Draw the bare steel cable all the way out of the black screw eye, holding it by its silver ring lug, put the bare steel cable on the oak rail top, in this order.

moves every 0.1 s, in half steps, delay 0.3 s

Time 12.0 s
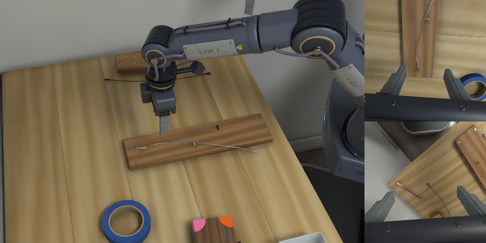C549 R554670508500600500468500405110e627604535 L496706432499600500523500403066e569619414

L490508502500500500496
L476520503500502500487
L460540504500506500500
L448556506500508500473
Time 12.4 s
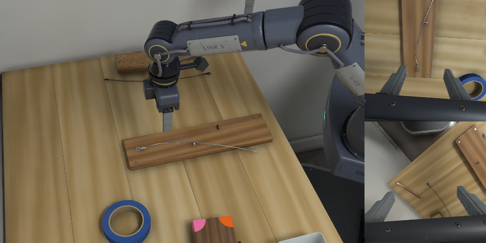C549 R554670508500600500468500405110e627604535 L497704432499600500523500403066e568619415

L448570506500508500500
L456570506500506500493
L470558505500504502500
L484542503500504502500
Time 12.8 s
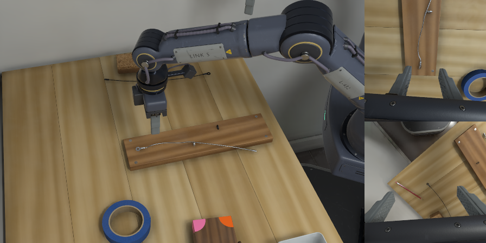C549 R554670508500600500468500405110e627604535 L487714433500600500519500402039e558630418

L494520502
hold
hold
hold
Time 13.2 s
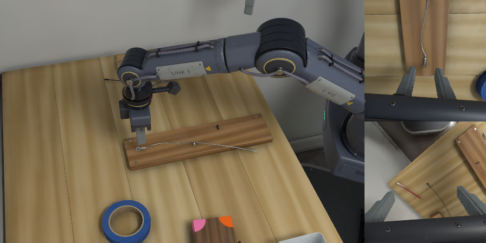C549 R554670508500600500468500405110e628604535 L481725434500600500516500401033e553638419

L504512500500498500497
L504526500500496500494
L506536500
L504538500500498500491
L504536500
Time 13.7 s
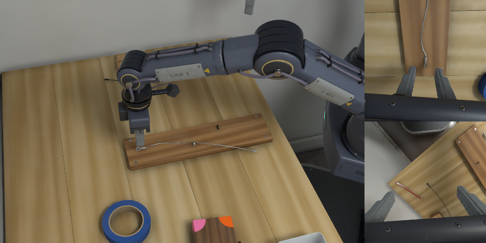C549 R554670508500600500468500405110e628604535 L481728434500600500517500401033e552639420

L502530500
L502514500
L502504500
hold
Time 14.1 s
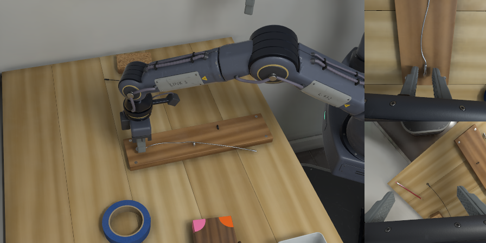C549 R554670508500600500468500405110e628604535 L482736434500600500518500402024e551642420

L502498500500500502476
hold
L502498500500500500500
hold
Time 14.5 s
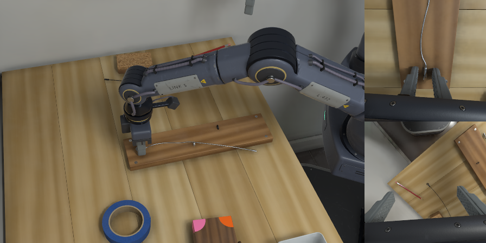C549 R554670508500600500468500405110e628604535 L482737434500600500518500402024e551643420

hold
hold
hold
hold
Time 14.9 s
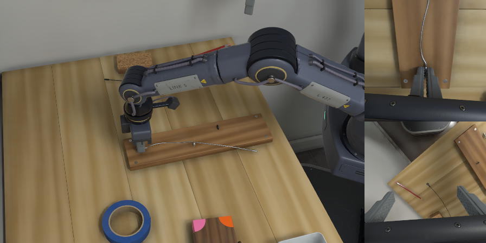C549 R554670508500600500468500405110e628604535 L482737434500600500518500402003e551643420

L504484502
L504466502500500502500
L502438500500498506500
L502418500498498508500
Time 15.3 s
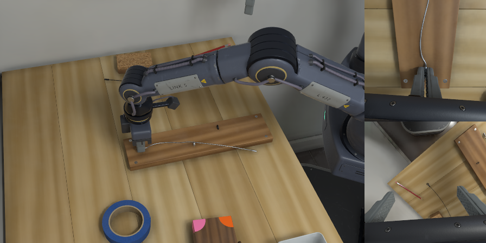C549 R554670508500600500468500405110e627604535 L482736434500600500518500402003e551642420

L504400500498498508500
L506392502498500508500
L508390502498500508500
L512390502498498508500
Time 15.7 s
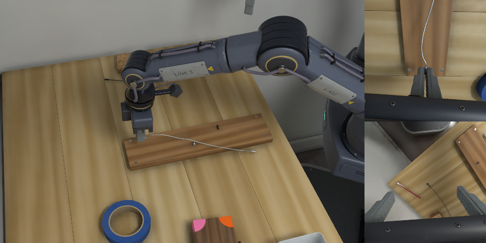C549 R554670508500600500468500405110e628604535 L482721434495600499519500402003e556633419

L514388503498498510500
L514390503498498510500
L514392503498498510500
L514392503498498510500
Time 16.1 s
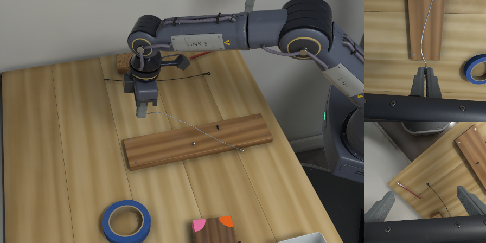C549 R554670508500600500468500405110e627604535 L484698435489599497520500402003e565622419

L522396505498498510500
L534400509498498512500
L555414514498498512500
L577430517498498512500
